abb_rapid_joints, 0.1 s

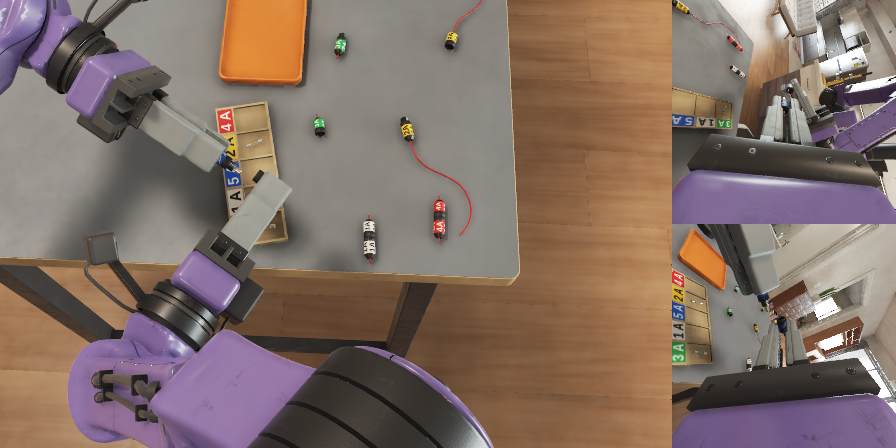R joints 155 -8 44 127 42 113 41, 472 -139 155, 79 -61 -6, -16 -30 94, 11. L joints 108 3 55 46 55 -110 170, 518 -88 164, -59 -76 -29, -60 17 78, 11. Torso joints 576. Camera 200 -170 769, 36 -4 -93, -11 -99 0
T_ROB_R: MoveAbsJ [155.0,-8.4,44.2,126.7,41.7,113.2,41.4], vmax, fine, tool0;
T_ROB_R: g_MoveTo 11.3;
T_ROB_L: MoveAbsJ [107.5,2.8,55.3,45.6,55.2,-110.4,169.6], vmax, fine, tool0;
T_ROB_L: g_MoveTo 10.8;
Set_torso [576.2];

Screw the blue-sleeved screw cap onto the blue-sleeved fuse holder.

T_ROB_R: MoveAbsJ [151.9,-9.8,44.6,124.4,39.2,116.0,38.2], vmax, fine, tool0;
T_ROB_R: g_MoveTo 0.1;
T_ROB_L: MoveAbsJ [107.7,2.9,55.3,46.0,55.1,-110.2,169.5], vmax, fine, tool0;
T_ROB_L: g_MoveTo 0.0;
